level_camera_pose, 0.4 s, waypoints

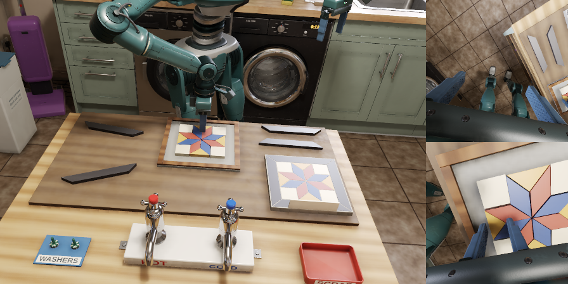R 4 699 993, 0 100 0, -3 0 -100, 35. L 423 436 1192, 0 100 0, -72 0 -69, 110. Base. Camera 1546, 3 61 79, 100 -5 0
R501675498500600500497500400035 L606609548500600500428500431110 B500500500

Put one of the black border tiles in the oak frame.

R465670496500600500487500401039
